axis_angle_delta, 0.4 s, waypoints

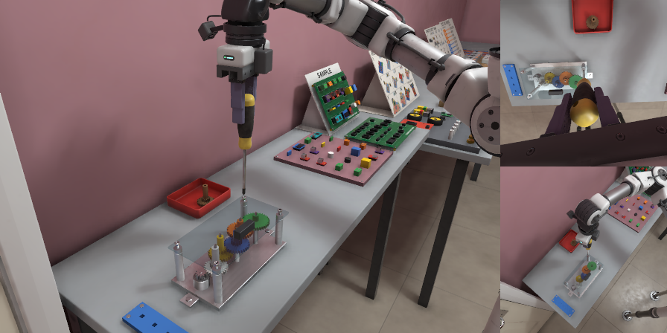R 551 323 1059, 2 0 -100, 50 -87 1, 33. Base. Camera 12 692 1275, 73 -52 -44, -58 -82 1

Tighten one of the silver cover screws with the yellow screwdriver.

position: -0.1 0.1 -0.2; rotation: 0.00 0.02 1.00 3.6; gripper: 2.4
